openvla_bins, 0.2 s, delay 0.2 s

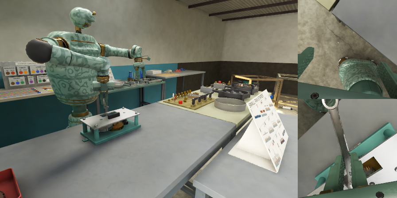R -254 19 934, -3 95 30, 94 -8 33, 12. L -59 -177 1324, 18 96 20, -32 25 -91, 110. Base. Camera 399, 1 -96 -26

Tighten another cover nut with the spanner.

133 132 137 129 101 120 1 128 128 128 128 128 128 255 128 128 128
